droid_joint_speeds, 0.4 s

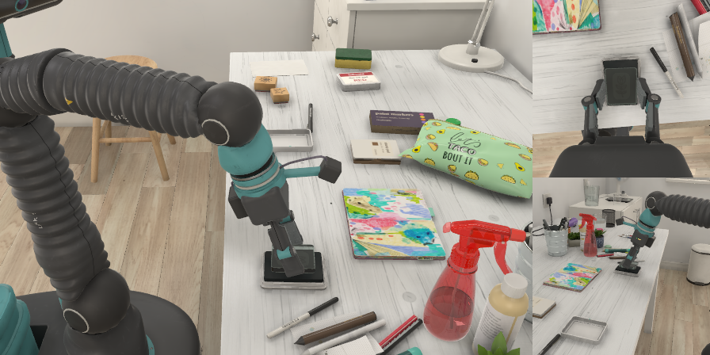R joints 28 -16 105 9 72 -25, 411 -147 41, 35 -2 -94, -7 -100 0, 50. Torso joints 89. Camera 347 -715 559, 4 82 -56, 100 -4 0

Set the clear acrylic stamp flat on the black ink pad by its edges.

[0.00, 0.00, 0.06, 0.00, -0.06, -0.01, 0.58, 0.000]
